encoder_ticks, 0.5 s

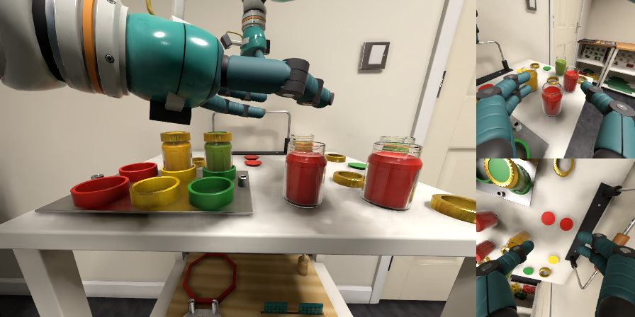R joints 134 61 -87 70 109 -98 37, 603 -212 995, 1 0 -100, 100 3 1, 66, tips 0 -42 141, 12 41 143, -12 41 143. L joints 128 51 -109 140 147 39 34, 347 -137 948, 19 -97 -16, -98 -19 -1, 78, tips 0 49 145, 12 -47 147, -12 -47 147. Torso joints 356. Base. Camera 175 -29 928, 92 -31 -24, -32 -95 0
3571,2744,1061,2847,3284,935,2470,66,0,-42,141,12,41,143,-12,41,143,3506,2634,813,3638,3720,2493,2435,78,0,49,145,12,-47,147,-12,-47,147,356,0,0,2048

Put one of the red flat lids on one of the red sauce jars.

3570,2742,1061,2842,3284,935,2467,66,0,-42,141,12,40,143,-12,41,143,3505,2634,814,3635,3718,2490,2437,79,0,48,145,12,-47,147,-12,-48,147,356,3,0,2048
